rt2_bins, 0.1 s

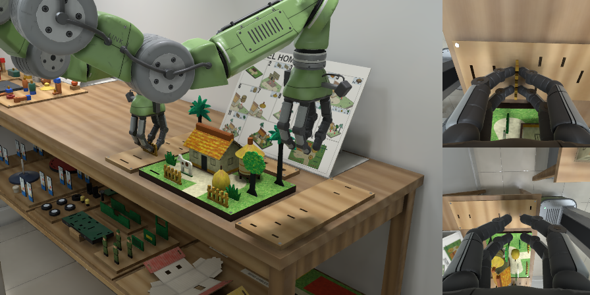R 473 -299 187, 0 0 -100, -100 0 0, 13, tips 19 -14 147, 18 14 146, -18 14 146, -18 -14 147. L 499 254 27, 0 0 -100, 100 0 0, 3, tips 18 10 147, 18 -9 147, -18 -10 147, -18 9 147. Base. Camera -289 -874 535, 64 68 -35, 73 -69 0

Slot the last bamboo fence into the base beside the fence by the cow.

0 128 128 128 128 128 128 230 128 128 128 128 128 128 128 128 128 128 128 128 127 128 132 128 128 128 255 128 126 126 128 132 125 128 132 125 128 123 125 128 128 128
